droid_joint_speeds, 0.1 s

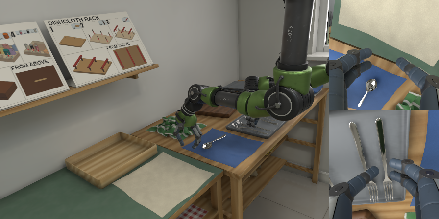R joints -15 -8 88 -40 -86 -66, 417 -209 50, 14 0 -99, 1 100 0, 17, tips 0 -17 145, 12 17 146, -12 16 147. L joints -6 -5 94 -20 -54 -147, 495 210 104, 0 0 -100, 94 34 0, 39, tips 0 29 145, 12 -28 147, -12 -28 147. Torso joints 804. Base. Camera -179 923 635, 70 -62 -35, -69 -71 -12

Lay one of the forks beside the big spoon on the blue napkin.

[0.03, 0.05, -0.11, 0.04, 0.04, -0.03, 0.88, 0.000, -0.019, 0.010, 0.000, 0.000, 0.000, 0.000, 0.021, 0.008, 0.00, 0.00, 0.00, 0.00, 0.00, 0.00, 0.69, 0.000, 0.000, 0.000, 0.000, 0.000, 0.000, 0.000, 0.000, 0.000, 0.000, 0.000, 0.000, 0.00]
